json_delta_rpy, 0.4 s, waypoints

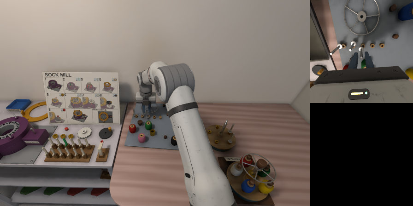R 674 219 85, -1 0 -100, 1 -100 0, 21. Base. Camera 8 152 721, 76 2 -65, 3 -100 0

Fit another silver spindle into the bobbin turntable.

{"arm": {"position": {"x": 0.7, "y": 0.2, "z": -8.5}, "rotation": {"roll": 0.0, "pitch": -0.1, "yaw": 0.0}}}
